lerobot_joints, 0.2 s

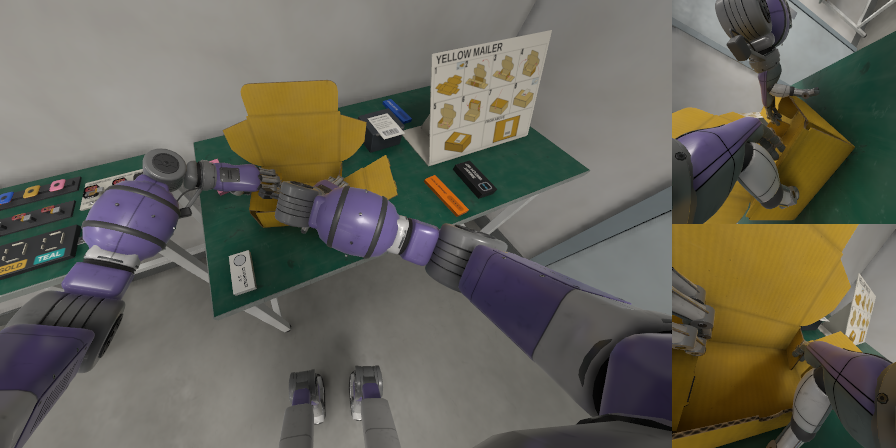R joints 65 9 -71 91 0 -100 100, 503 10 810, 12 5 -99, 82 -57 7, 96, tips 15 -37 105, 20 129 107, 4 130 108, -12 132 104. L joints 51 33 -21 79 88 -67 -97, 553 164 838, 43 -24 -87, 6 97 -24, 52, tips 15 -20 124, 21 -90 125, 4 -84 125, -13 -79 121. Torso joints 448. Base. Head -4 59. Camera 145 -5 1317, 52 -4 -86, -7 -100 0
{"right_j1.pos": 64.9, "right_j2.pos": 9.4, "right_j3.pos": -70.7, "right_j4.pos": 91.0, "right_j5.pos": -0.3, "right_j6.pos": -99.8, "right_j7.pos": 100.3, "right_grip.pos": 100, "right_thumb_x.pos": 15.0, "right_thumb_y.pos": -37.3, "right_thumb_z.pos": 104.8, "right_index_x.pos": 20.5, "right_index_y.pos": 128.6, "right_index_z.pos": 107.0, "right_middle_x.pos": 4.2, "right_middle_y.pos": 130.2, "right_middle_z.pos": 108.4, "right_ring_x.pos": -12.3, "right_ring_y.pos": 131.7, "right_ring_z.pos": 103.9, "left_j1.pos": 50.6, "left_j2.pos": 32.6, "left_j3.pos": -21.1, "left_j4.pos": 78.7, "left_j5.pos": 88.0, "left_j6.pos": -66.5, "left_j7.pos": -97.3, "left_grip.pos": 54, "left_thumb_x.pos": 14.7, "left_thumb_y.pos": -20.0, "left_thumb_z.pos": 124.1, "left_index_x.pos": 20.7, "left_index_y.pos": -90.0, "left_index_z.pos": 125.0, "left_middle_x.pos": 3.5, "left_middle_y.pos": -84.5, "left_middle_z.pos": 124.6, "left_ring_x.pos": -12.6, "left_ring_y.pos": -78.9, "left_ring_z.pos": 121.4, "t1.pos": 447.7, "forward.pos": 0.0, "left.pos": 0.0, "turn_left.pos": 0.0, "pan.pos": -4.0, "tilt.pos": 58.9}

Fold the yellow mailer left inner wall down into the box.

{"right_j1.pos": 65.0, "right_j2.pos": 9.2, "right_j3.pos": -70.6, "right_j4.pos": 90.5, "right_j5.pos": -0.1, "right_j6.pos": -99.7, "right_j7.pos": 100.4, "right_grip.pos": 100, "right_thumb_x.pos": 14.5, "right_thumb_y.pos": -37.3, "right_thumb_z.pos": 104.7, "right_index_x.pos": 20.6, "right_index_y.pos": 129.4, "right_index_z.pos": 106.3, "right_middle_x.pos": 5.1, "right_middle_y.pos": 129.5, "right_middle_z.pos": 108.9, "right_ring_x.pos": -13.3, "right_ring_y.pos": 128.7, "right_ring_z.pos": 104.9, "left_j1.pos": 51.0, "left_j2.pos": 32.6, "left_j3.pos": -22.9, "left_j4.pos": 78.6, "left_j5.pos": 83.9, "left_j6.pos": -65.1, "left_j7.pos": -94.9, "left_grip.pos": 39, "left_thumb_x.pos": 15.7, "left_thumb_y.pos": -27.0, "left_thumb_z.pos": 123.1, "left_index_x.pos": 20.7, "left_index_y.pos": -76.0, "left_index_z.pos": 125.0, "left_middle_x.pos": 4.5, "left_middle_y.pos": -77.5, "left_middle_z.pos": 124.5, "left_ring_x.pos": -12.6, "left_ring_y.pos": -77.7, "left_ring_z.pos": 121.4, "t1.pos": 446.9, "forward.pos": 0.0, "left.pos": 0.1, "turn_left.pos": 0.0, "pan.pos": -3.9, "tilt.pos": 58.9}
